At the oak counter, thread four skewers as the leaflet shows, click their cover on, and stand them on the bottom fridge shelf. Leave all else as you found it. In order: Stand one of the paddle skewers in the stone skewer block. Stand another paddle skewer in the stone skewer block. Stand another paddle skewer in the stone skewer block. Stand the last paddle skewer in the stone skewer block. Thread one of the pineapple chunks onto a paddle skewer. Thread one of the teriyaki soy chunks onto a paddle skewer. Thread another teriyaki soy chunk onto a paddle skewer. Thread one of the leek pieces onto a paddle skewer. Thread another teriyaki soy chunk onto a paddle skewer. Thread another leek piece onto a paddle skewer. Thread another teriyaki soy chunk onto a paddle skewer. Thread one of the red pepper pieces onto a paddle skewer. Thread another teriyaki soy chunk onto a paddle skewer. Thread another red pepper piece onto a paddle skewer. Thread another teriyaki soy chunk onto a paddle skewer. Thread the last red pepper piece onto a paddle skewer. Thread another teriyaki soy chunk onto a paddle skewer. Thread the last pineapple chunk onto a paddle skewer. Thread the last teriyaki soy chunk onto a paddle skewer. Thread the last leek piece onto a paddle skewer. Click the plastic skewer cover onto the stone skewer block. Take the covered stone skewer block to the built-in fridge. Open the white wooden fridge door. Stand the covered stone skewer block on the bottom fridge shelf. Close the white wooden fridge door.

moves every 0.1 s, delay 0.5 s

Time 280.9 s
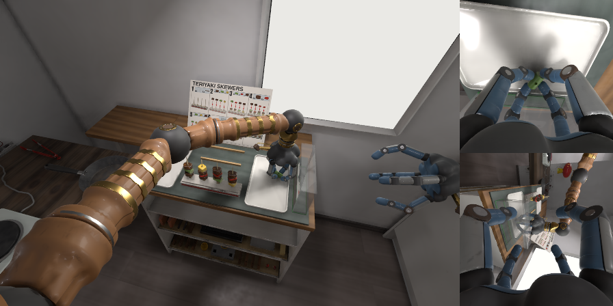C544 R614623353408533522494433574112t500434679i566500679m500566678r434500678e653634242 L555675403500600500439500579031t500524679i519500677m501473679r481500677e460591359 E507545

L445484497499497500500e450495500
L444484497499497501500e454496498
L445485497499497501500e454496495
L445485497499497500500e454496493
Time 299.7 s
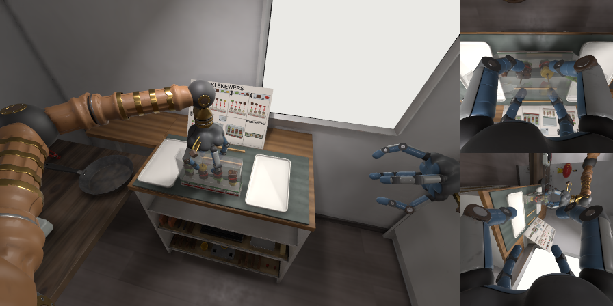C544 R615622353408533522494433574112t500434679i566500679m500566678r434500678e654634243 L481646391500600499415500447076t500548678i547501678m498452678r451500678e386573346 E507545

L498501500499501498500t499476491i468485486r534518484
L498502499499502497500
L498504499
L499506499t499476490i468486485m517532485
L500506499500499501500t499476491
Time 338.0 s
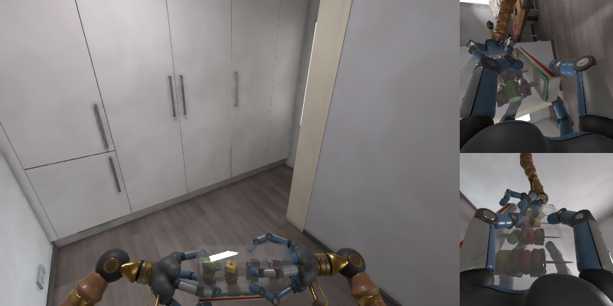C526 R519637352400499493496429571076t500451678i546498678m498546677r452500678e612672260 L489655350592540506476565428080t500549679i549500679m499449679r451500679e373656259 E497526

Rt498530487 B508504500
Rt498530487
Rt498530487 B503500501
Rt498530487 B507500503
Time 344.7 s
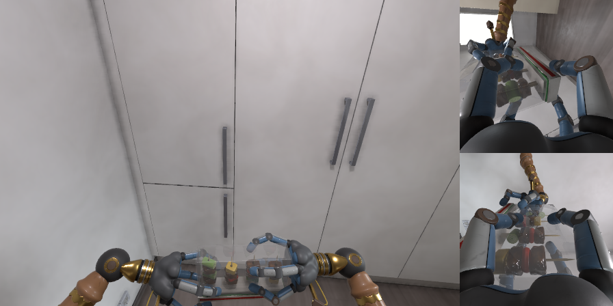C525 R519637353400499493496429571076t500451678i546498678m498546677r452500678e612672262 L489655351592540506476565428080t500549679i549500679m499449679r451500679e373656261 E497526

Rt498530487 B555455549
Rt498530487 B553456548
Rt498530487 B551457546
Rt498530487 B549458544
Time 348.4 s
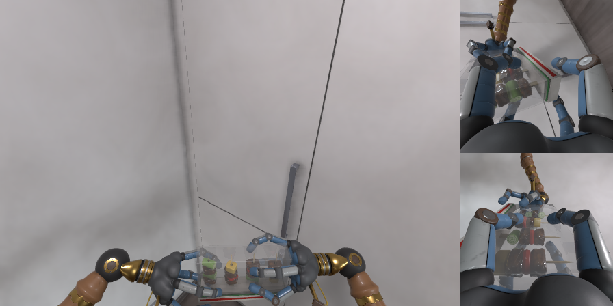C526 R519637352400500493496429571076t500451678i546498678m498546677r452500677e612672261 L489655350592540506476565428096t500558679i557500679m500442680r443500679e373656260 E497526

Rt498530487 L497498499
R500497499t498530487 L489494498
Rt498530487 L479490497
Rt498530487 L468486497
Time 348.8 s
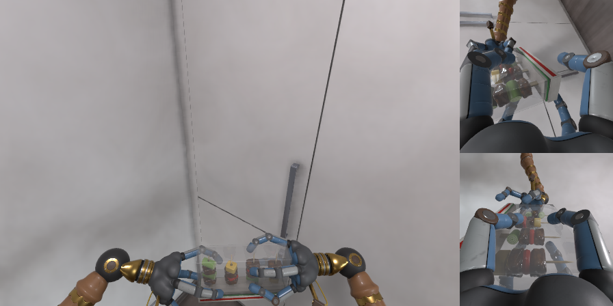C526 R519637352400500493496429571076t500451678i546498678m498546677r452500677e612672261 L489655350592540506476565428119t500569679i569500678m500431679r431500679e373656260 E497526

Rt498530487 L461481499
Rt498530487 L458476505500499499500e483485496
R500498498t498530487 L463472514501497498500e485485502
R500501497500499501500t498530487 L475469527502495496500e491487514
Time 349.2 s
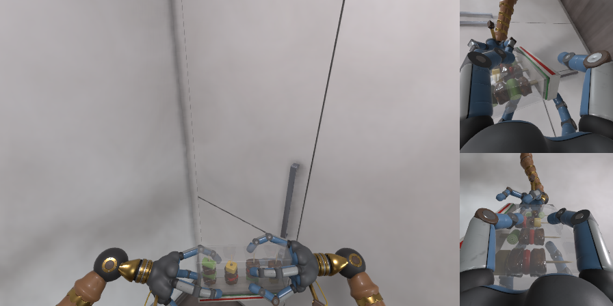C526 R519637352400499493496429571076t500451678i546498678m498546677r452500677e612672261 L486654350592540506476565428120t500570679i570500679m500430679r431500679e372656259 E497526

R500504495500498501500t498530487 L488468537502493495500
R500507494500497502500t498530487 L494468542502492495500
R500510492500496502500t498530487 L499468542502491494500
R500512489500495501500t498530487 L510468540503490493500e504494526
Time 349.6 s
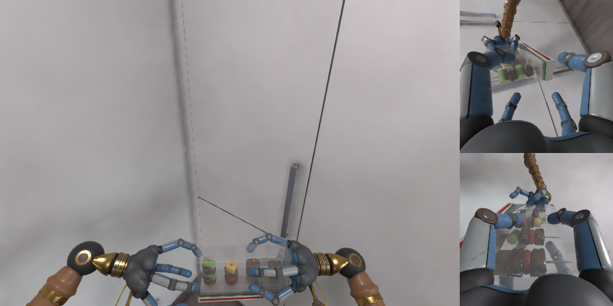C526 R519637352400499493496429571076t500451678i546498678m498546677r452500677e612672261 L471647351592539507478565427120t500570679i570500679m500430679r431500679e366651255 E497526

R499515488500495501500t498530487 L522471536503489493500
R499517487500495501500t498530487 L536477528503489494500
R499516487500494501500t498530487 L546484520503490494500
R499515488500494501500t498530487e503498502 L553488514503490494500e520510518
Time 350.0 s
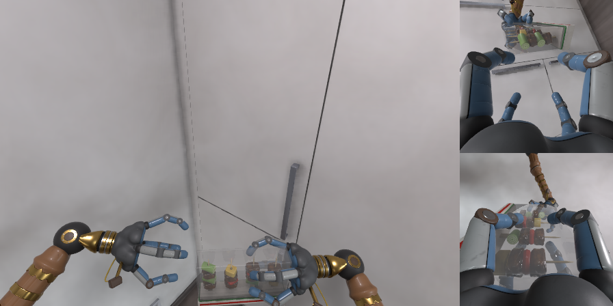C526 R519640351400499491494429571076t500451678i546498678m498546677r452500677e611672260 L462633366593534516488568427120t500570679i570500679m500430679r431500679e363646263 E497526

R499513489500495501500t498530487e503498502 L555490511503490494500e520508518
R500511491500496501500t498530487e500499501 L554491509503491494500e522509520
R499509492501497501500t498530487e498500502 L552491509502492494500e526511521
R499507493500497501500t498530487e499500502 L550492508502492494500e531513520
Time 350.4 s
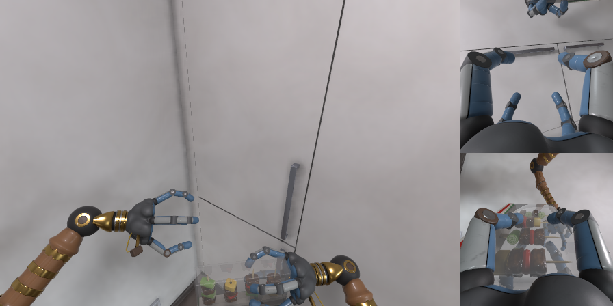C526 R519647346401499484489429570076t500451678i546498678m498546677r452500677e609674258 L471621382592525530504570429120t500570679i570500679m500430679r431500679e366644274 E497526

R499504495500498501500t498530487e498500503 L547492507502492495500
R500502496500498501500t498530487e499500503 L544493506502493496500
R500500497t498530487e499501503 L541493506502493496500
Rt498530487e499501502 L537494505502493496500
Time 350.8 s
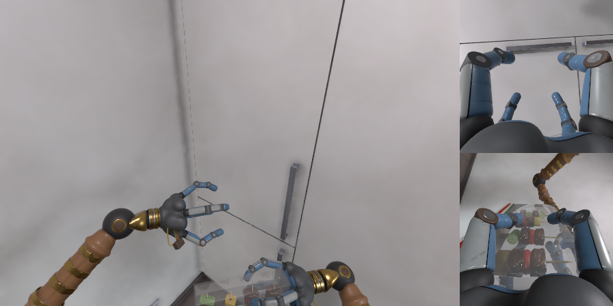C526 R518654342403499477484429569076t500451678i546498678m498546677r452500677e609673258 L493616390589517542518572433120t500570679i570500679m500430679r431500679e373647283 E497526

Rt498530487 L533495504502494496500
R499497498t498530487 L529495504502495496500
Rt498530487 L526495503502495497500
Rt498530487 L523496502501496498500
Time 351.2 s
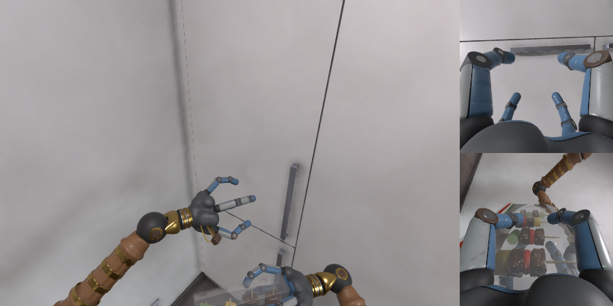C526 R518658339404499473482429568076t500451678i546498678m498546677r452500677e609673258 L513613394585510551530572437120t500570679i570500679m500430679r431500679e387652292 E497526

Rt498530487 L520497502501497498500
Rt498530487 L517497501501497498500
Rt498530487 L513497500501497498500
Rt498530487 L509498499
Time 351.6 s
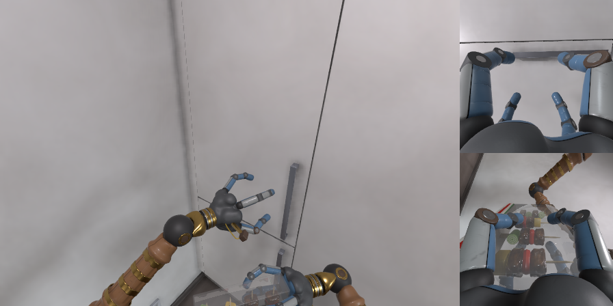C526 R518658339404500473481429568076t500451678i546498678m498546677r452500677e609673258 L527610398581505558538571441120t500570679i570500679m500430679r431500679e402658296 E497526

Rt498530487 L506498499500499499500
Rt498530487 L503498499500499499500
Rt498530487
Rt498530487
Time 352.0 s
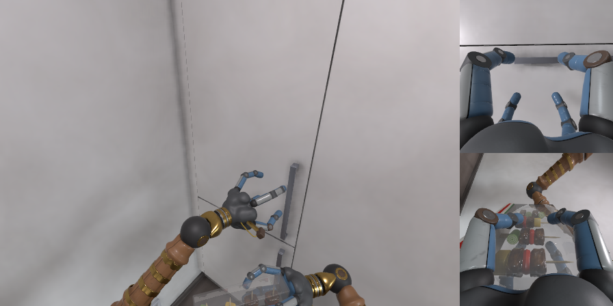C526 R518658339404500473481429568076t500451678i546498678m498546677r452500677e609673258 L536609400578502562542571444120t500570679i570500679m500430679r431500679e413661298 E497526

Rt498530487
Rt498530487
Rt498530487
Rt498530487
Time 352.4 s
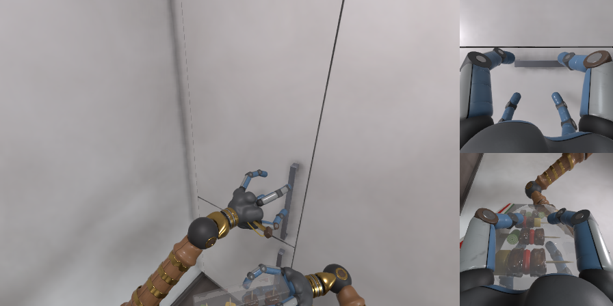C526 R518658339404500473481429568076t500451678i546498678m498546677r452500677e609673258 L539609401577501563545571445120t500570679i570500679m500430679r431500679e417662298 E497526

Rt498530487
Rt498530487
Rt498530487
Rt498530487
Rt498530487 L498498499
Rt498530487
Rt498530487
Rt498530487 L499499498
Rt498530487 Lt500499500i499500500m500501500r501500500
Rt498530487 L504499502t500493500i493500500m500507500r507500500
Rt498530487 L511499508t500488500i488500500m500512500r512500500
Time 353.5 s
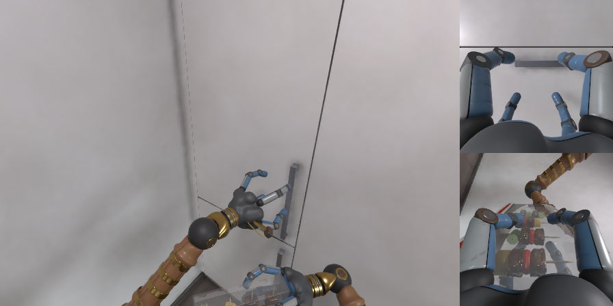C526 R518658339404500473481429568076t500451678i546498678m498546677r452500677e609673258 L539608401577501564545571445120t500570679i570500679m500430679r431500679e417663298 E497526

Rt498530487 L518499514t500488500i488500500m500512500r512500500
Rt498530487 L523499517t500488500i488500500m500512500r513500500
Rt498530487 L523498518t500488500i488500500m500512500r513500500e514486521
Rt498530487 L521499516t500488500i488500500m500512500r513500500e513487519
R498497498t498530487 L517498514t500488500i488500500m500512500r513500500e513490515
Rt498530487 L515499511t500489500i488500500m500512500r506500500e512492512
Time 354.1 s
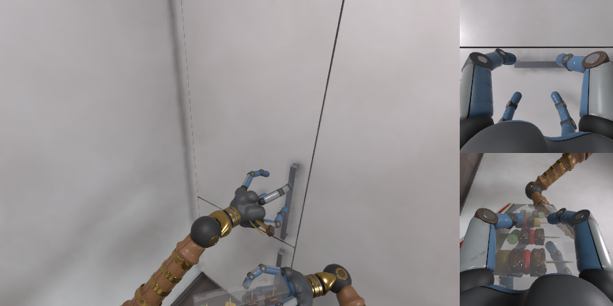C526 R518658339404500473481429568076t500451678i546498678m498546677r452500677e609673258 L541608403577501564545571445109t500564679i565500679m500436679r436500679e419661300 E497526

Rt498530487 L512498508t500495500i494500500m500505500r507500499e510492510
Rt498530487 L509498507t500497500i494500500m500505500e508494508
Rt498530487 L506499505t500497499i495500498m500505498r508500498e506495506
Rt498530487 L504499502t500499500i499500500m500501500r501500500e504497504
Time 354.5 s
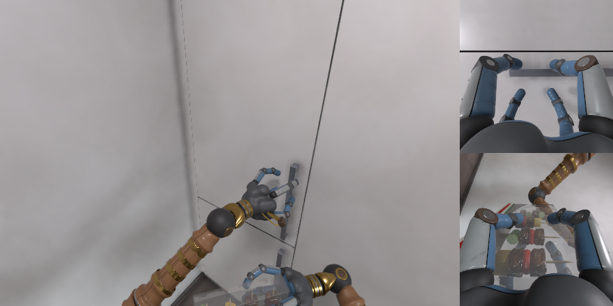C526 R518658339404500473481429568076t500451678i546498678m498546677r452500677e609674257 L552609412577501563544571445075t500547679i549500679m500452679r453500679e426655310 E497526

Rt498530487 Lt500498499i496500499m500504499r503500499e502498503
Rt498530487 L500499499t500501501i500500501m500500501r499500501
Rt498530487
Rt498530487
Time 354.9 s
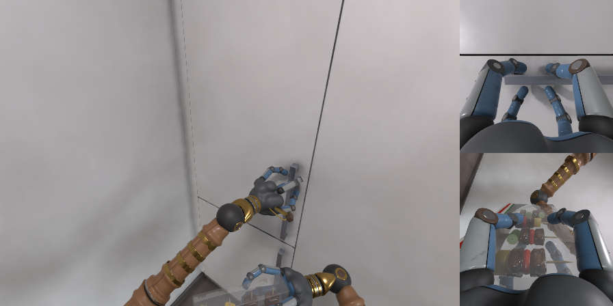C526 R517658339404500473481429568076t500451678i546498678m498546677r452500677e609674257 L557608416577501564545571445060t500539679i540500679m500459679r460500679e429653313 E497526

Rt498530487 Lt500499500i499500500m500501500r501500500
Rt498530487 Lt500494500i495500500m500505500r505500500
Rt498530487
Rt498530487 Lt500494500i495500500m500505500r505500500
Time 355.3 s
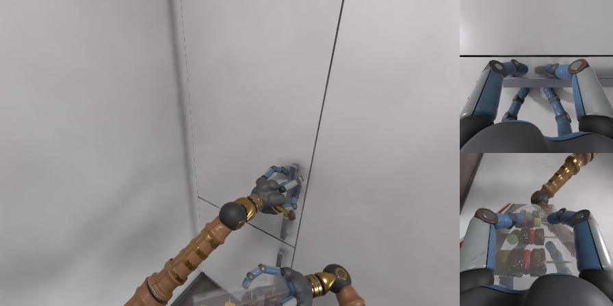C526 R517658339404500473481429568076t500451678i546498678m498546677r452500677e609674257 L559608417577501564545571445054t500537678i536500678m500463678r464500678e430652314 E497526

Rt498530487 Lt500494500i494500500m500505500r505500500
Rt498530487 Lt500494500i494500500m500505500r505500500
Rt498530487 Lt500494500i494500500m500505500r505500500
Rt498530487 Lt500494500i494500500m500505500r506500500
Rt498530487 Lt500494500i494500500m500505500r506500500
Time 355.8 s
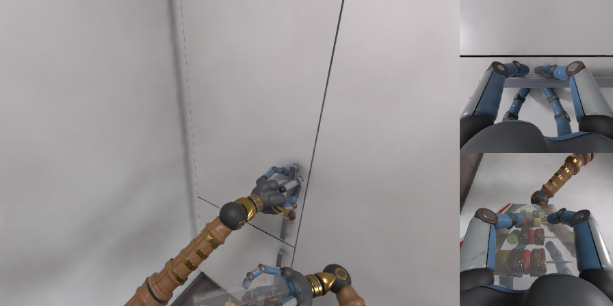C526 R517658339404500473481429568076t500451678i546498678m498546677r452500677e609674257 L559608417577501564545571445046t500532679i533500679m500467679r467500679e430652314 E497526

Rt498530487 Lt500500499i494500500m500505500r506500500
Rt498530487 L498498499i499500499m500506500r506500500
Rt498530487 Lm500506500r501500499
Rt498530487 Lm500506500
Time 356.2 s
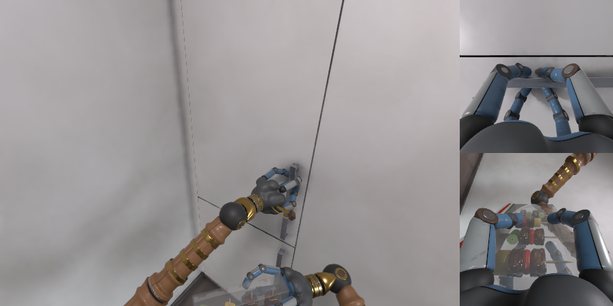C526 R517658339404500473481429568076t500451678i546498678m498546677r452500677e609674257 L559608417577501564545571445035t500526679i527500679m500472679r472500679e430652314 E497526

Rt498530487 Lm500504499
Rt498530487 Lt500492496i486499494m501512493r514500494
Rt498530487 Lt500481489i471499483m501526482r530500483
Rt498530487 Lt500472482i459499471m501538471r540500472
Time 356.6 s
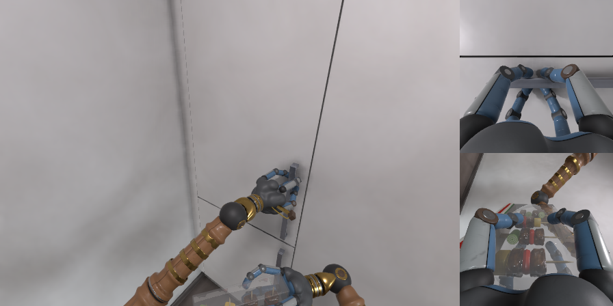C526 R517658339404500473481429568076t500451678i546498678m498546677r452500677e609674257 L559608417577501564545571445029t500526679i524501680m500477679r477500680e430652314 E497526

Rt498530487 L495498495t500474484m502534474r534503475
Rt498530487 L490498492t500481488i473497479r529501478
Rt498530487 L485497487i476497481m499527479
Rt498530487 L481497483501501500500
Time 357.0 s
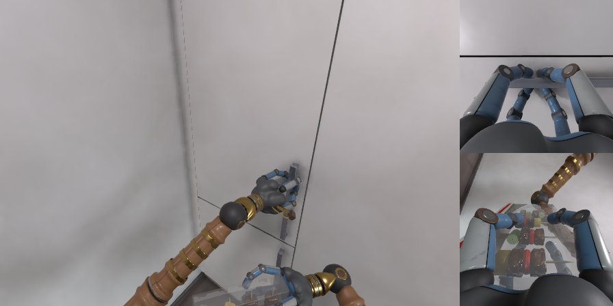C526 R517658339404500473481429568076t500451678i546498678m498546677r452500677e609674257 L559608417577501564545571445023t500524678i522502678m499482678r481499677e430652314 E497526

Rt498530487 L476498479
Rt498530487 L472498477500501500500m498526480
Rt498530487 L468498474500501500500e474509482
Rt498530487 L464498472501502500500e471509478
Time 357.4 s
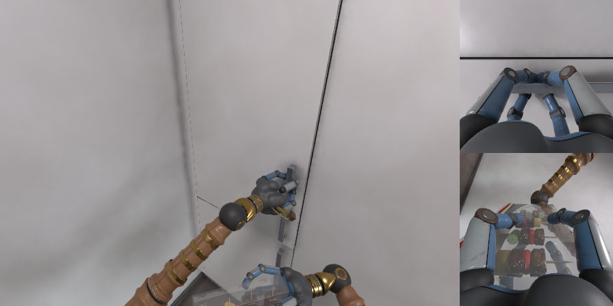C526 R517658339404499473481429568076t500451678i546498678m498546677r452500677e608673257 L558609416577501563545570445004t500514673i509503671m501491672r492501672e429653313 E497526

Rt498530487 L459498470501502500500e469510474
Rt498530487 L456498470501501500500e468510470
Rt498530487 L454498471501501500500
Rt498530487 L454498473501501500500i476497482
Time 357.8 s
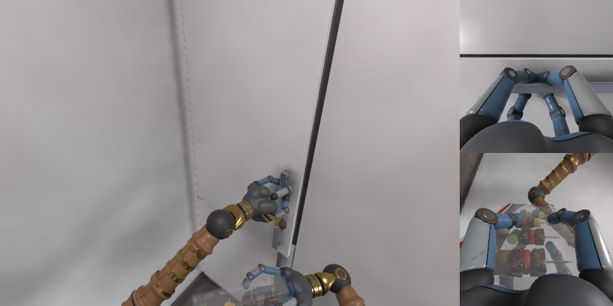C526 R517658339404500473481429568076t500451678i546498678m498546677r452500677e609674258 L549609407579501561543570444003t500514673i509504671m502492672r492501672e423657308 E497526

Rt498530487 L453498475501500500500e480512463
Rt498530487 L451498476501500500500e499522455
Rt498530487 L449497478501499500500e506524453
Rt498530487 L448497479501498500500e500517457
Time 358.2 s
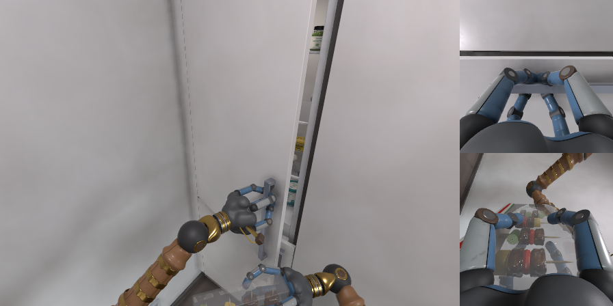C526 R517658339404500473481429568076t500451678i546498678m498546677r452500677e609674258 L531609391582500557540570442003t500513672i509503671m501491672r492500672e405662292 E497526

Rt498530487 L447497481501497500500
Rt498530487 L446497483500497500500
Rt498530487 L446497485
Rt498530487 L447498486501495500500e495506466
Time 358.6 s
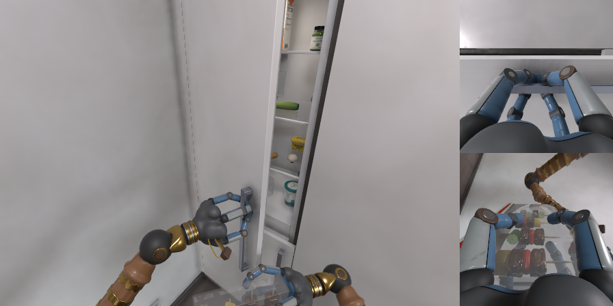C526 R518658339404499473481429568076t500451678i546498678m498546677r452500677e609674257 L511609380586500551536571439002t500512670i508502671m501490672r491500672e397667276 E497526

Rt498530487 L447498489501496500500
Rt498530487 L447498490500498501500t500487493m501530477
Rt498530487 L446498492500499501500
Rt498530487 L447498494e485493485
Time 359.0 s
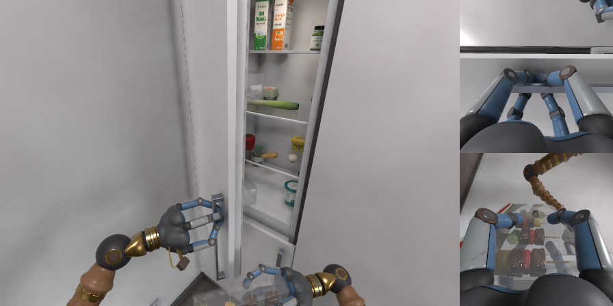C526 R518658339404500473481429568076t500451678i546498678m498546677r452500677e609673257 L492609373588500547533570437003t500512670i508501671m500489673r490499673e391667265 E497526

Rt498530487 L447498496501500501500e483491489
Rt498530487 L446498498e482489494
Rt498530487 L447498500500501500500r530502475e481487496
Rt498530487 L448498501500501500500e481486499
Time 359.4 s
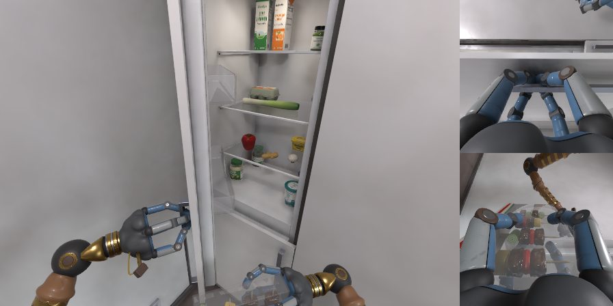C526 R518658339404500473481429568076t500451678i546498678m498546677r452500677e609673257 L469609369589500546533570437002t500510669i507499670m499488674r489498674e387668253 E497526

Rt498530487 L452498502500501501500e482485502
Rt498530487 L457498503m501532475e483486504
Rt498530487 L463498503500500500500r531502475e485487504
Rt498530487 L467498502500500500500
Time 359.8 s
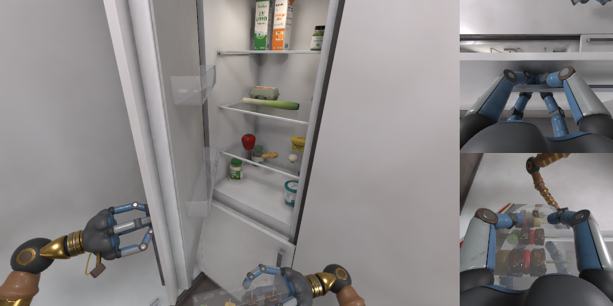C526 R518658339404500473481429568076t500451678i546498678m498546677r452500677e609673257 L446609369590500544531571437001t500509669i507498670m499488675r489498675e380664249 E497526

Rt498530487 L472498501500500501500
Rt498530487 L477498500
Rt498530487 L483498499
Rt498530487 L487498497500499500500
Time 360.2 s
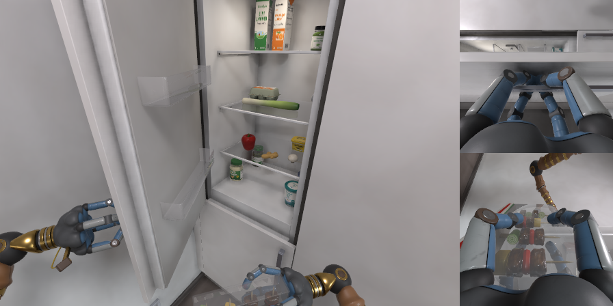C526 R518658339404500473481429568076t500451678i546498678m498546677r452500677e609674257 L425609372591500541529571436001t500509669i507498670m499488675r489498675e371656251 E497526

Rt498530487 L491498496t500489493i477502482
Rt498530487
Rt498530487
Rt498530487 Li476502482
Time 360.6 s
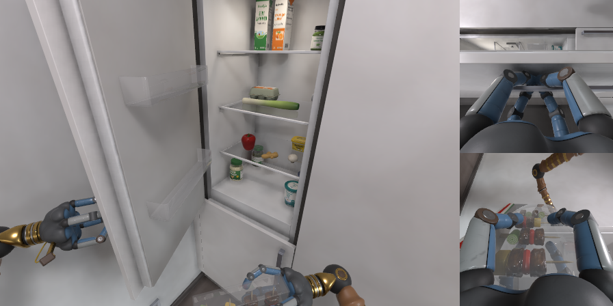C526 R518658339404500473481429568076t500451678i546498678m498546677r452500677e609673257 L416609374592500540528571435001t500509669i507498670m499488675r489498675e368653252 E497526

Rt498530487
R500497500500501501500t498530487
R500496504500502501500t498530487
R500495510500504501500t498530487
R500495515499506501500t498530487
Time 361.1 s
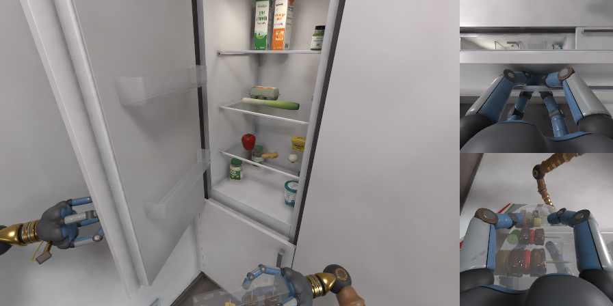C526 R518658339404500473481429568076t500451678i546498678m498546677r452500677e609674257 L414609375592500539528571435001t500509670i507498670m499488675r489499675e367652254 E497526

R501495520499509502500t498530487
R501495525500511502500t498530487
R501495531500512501500t498530487
R500494535500514501500t498530487
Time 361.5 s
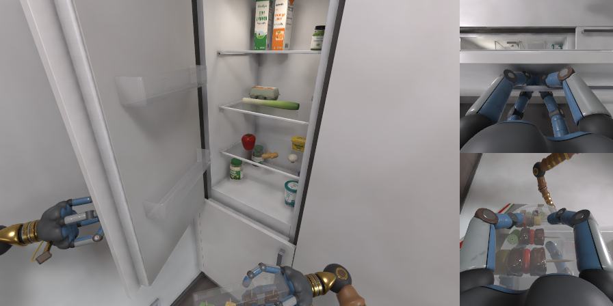C526 R518658341403500475482429568076t500451678i546498678m498546677r452500677e609673257 L414609375592500539528571435001t500509670i507498671m499488675r489499675e367652254 E497526

R500493541500517502500t498530487e494502508
R500492545500518502500t498530487e495501509
R501492549500519501500t498530487
R500492550500520501500t498530487
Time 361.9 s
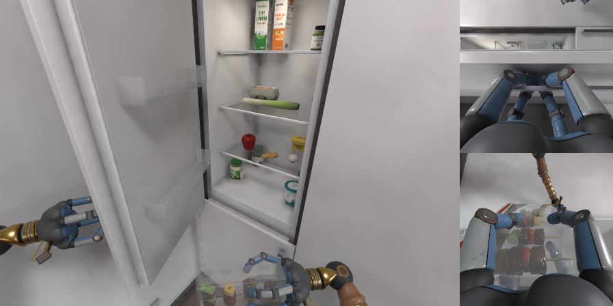C526 R518657352401500488492429570076t500451678i546498678m498546677r452500677e607674258 L414609375592500539528571435001t500509670i507498671m499488675r489499675e367652253 E497526

R500492550500521502500t498530487
R500492550500521502500t498530487e493500512
R500491550501521502500t498530487e497498515
R501491550501521501500t498530487e496497517
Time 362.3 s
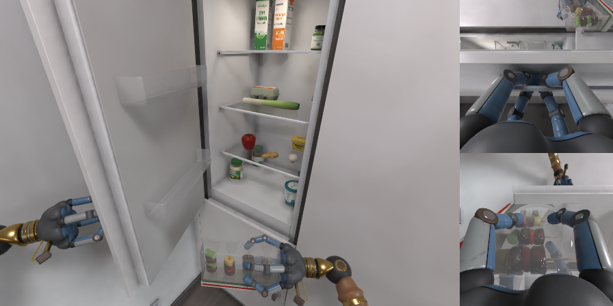C526 R518656372401500512508430570076t500451678i546498678m498546677r452500677e606674262 L414609375592500539528571435001t500509670i507498671m499488675r489499675e367652253 E497526

R501492550500521501500t498530487
R500492550500521501500t498530487
R501491550501521501500t498530487
R503490549502521501500t498530487
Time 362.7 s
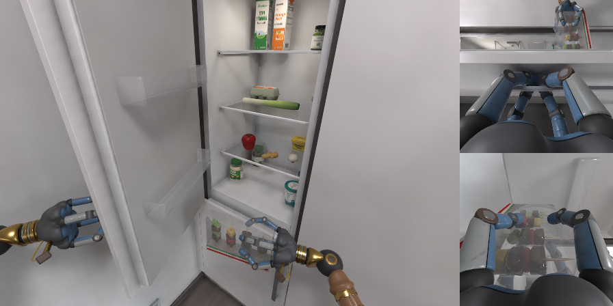C526 R517654397408500539528430566076t500451678i546498678m498546677r452500677e603674267 L414609375592500539528571435001t500509670i507498671m499488675r489499675e367652253 E497526

R504490539502520502500t498530487
R506490525502518502500t498530487e467509506
R508491515502517501500t498530487e458514497
R508493509501517501500t498530487
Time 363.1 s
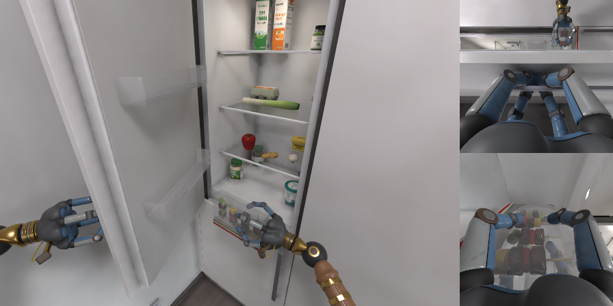C526 R517653424426502567547430554076t500451678i546498678m498546677r452500677e602672278 L414609375592500539528571435001t500509670i507498671m499488675r489499675e367652253 E497526

R507493505501516501500t498530487
R506494503502515501500t498530487
R507493503503514501500t498530487
R507493503502514501500t498530487
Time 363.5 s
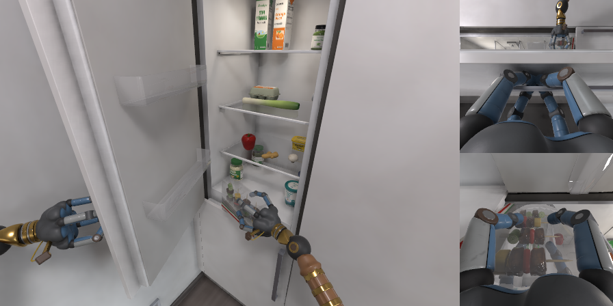C526 R520651437443501582558430541076t500451678i546498678m498546677r452500677e594672282 L414609375592500540528571435001t500509670i507498671m499488675r489499675e367652253 E497526

R508492503502514501500t498530487
R507492502502514500500t498530487
R508491503503514500500t498530487
R508492503503514500500t498530487
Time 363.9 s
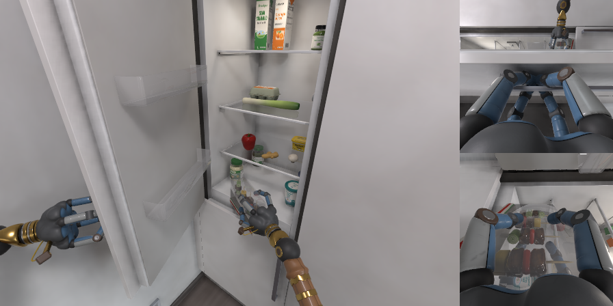C526 R523652441463502593566430528076t500451678i546498678m498546677r452500677e578677279 L414609375592500540528571435001t500509670i507498671m499488675r489499675e367652253 E497526

R508492504502515500500t498530487
R508491505502515500500t498530487
R508490507503517500500t498530487
R509490509503518500500t498530487e487491522
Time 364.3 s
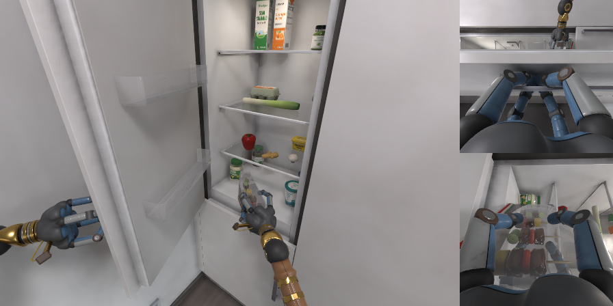C526 R528652444484503599570430513076t500451678i546498678m498546677r452500677e565679277 L414609375592500540528571435001t500509670i507498671m499488675r489499675e367652253 E497526

R510489513503515500500t498530487e491489527
R513489519503511500500t498530487
R516491528502507500500t498530487
R515492536t498530487
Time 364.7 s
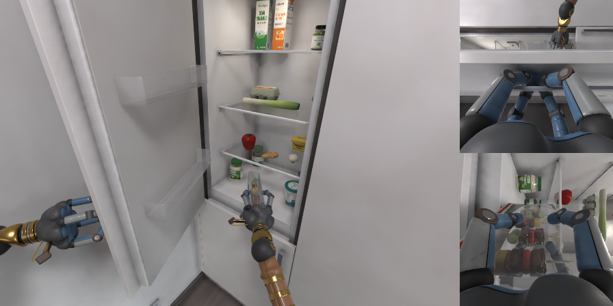C526 R531653447504503600571430500076t500451678i546498678m498546677r452500677e560678279 L414609375592500540528571435001t500509670i507498671m499488675r489499675e367652253 E497526

R514492540t498530487
R514493540502500500500t498530487
R514493540t498530487
R513492540t498530487
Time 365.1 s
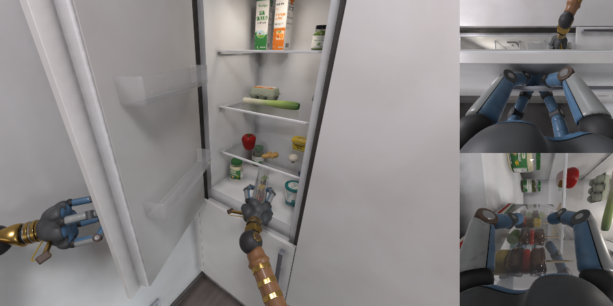C526 R537652455524502597570430485076t500451678i546498678m498546677r452500677e556674289 L414609375592500540528571435001t500509670i507498671m499488675r489499675e367652253 E497526

R513491540501500499500t498530487
R513492538t498530487
R512492534501500500500t498530487
R510492530t498530487
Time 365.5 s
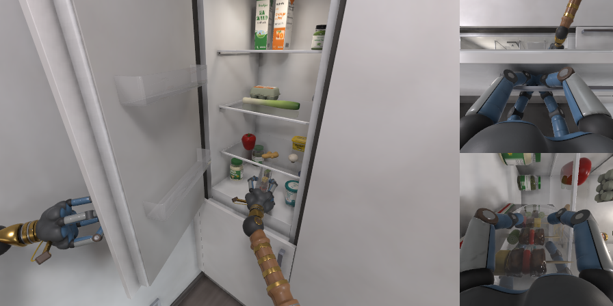C526 R543652473526502597569430483076t500451678i546498678m498546677r452500677e555666303 L414609375592500540528571435001t500509670i507498671m499488675r489499675e367652252 E497526

R508491526t498530487
R508491523t498530487
R507492518t498530487
R506492513t498530487
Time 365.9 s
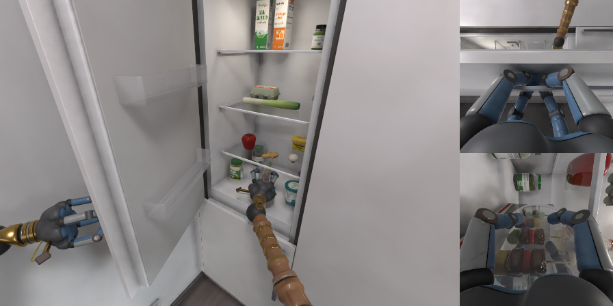C526 R548652491526502596569430482076t500451678i546498678m498546677r452500677e554654319 L414609374592500540528571435001t500509670i507498671m499488675r489499675e367652252 E497526

R504494507t498530487
R503495503t498530487
R502497499t498530487
R502497496t498530487
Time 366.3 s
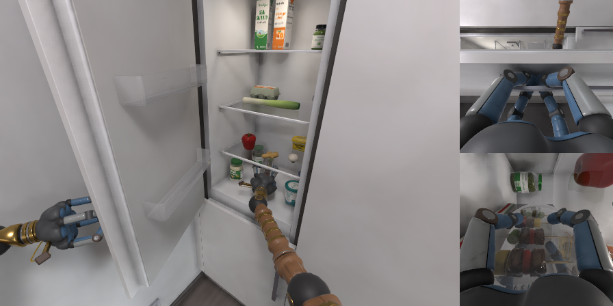C526 R551652504526502596569430482076t500451678i546498678m498546677r452500677e554640332 L414609374592500540528571435001t500509670i507498671m499488675r489499675e367652252 E497526

R501498494t498530487
R502499493501501499500t498530487
R502499493t498530487
R503499492t498530487
